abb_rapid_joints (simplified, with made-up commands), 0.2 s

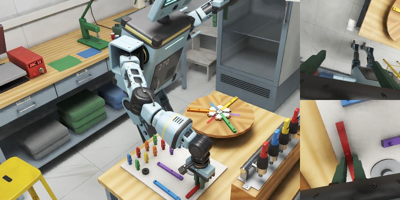R joints 103 45 -103 45 -81 75 -82, 595 -496 13, -1 0 -100, -99 14 1, 15. L joints 144 58 -71 124 135 -115 80, 276 257 399, 0 0 -100, 0 -100 0, 110. Torso joints 459. Base. Camera 1028 -1241 1023, -55 62 -56, 78 61 -8
T_ROB_R: MoveAbsJ [103.1,44.8,-102.7,45.5,-81.3,74.6,-81.9], v10, fine, tool0;
T_ROB_R: g_MoveTo 15.4;
T_ROB_L: MoveAbsJ [143.7,57.6,-71.4,123.7,135.1,-115.1,79.9], v10, fine, tool0;
T_ROB_L: g_MoveTo 110.0;
Set_torso [459.3];
Set_base [0.0,0.0,0.0];

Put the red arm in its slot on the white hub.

T_ROB_R: g_MoveTo 0.0;
